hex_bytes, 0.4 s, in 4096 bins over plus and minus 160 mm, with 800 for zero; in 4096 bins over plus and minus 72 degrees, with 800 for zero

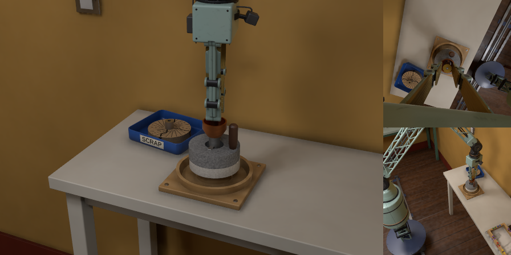R 50 467 1067, 0 100 0, -21 0 -98, 36. Camera 661, 0 44 90, 100 1 0

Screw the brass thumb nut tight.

8008008007FF800807FFF
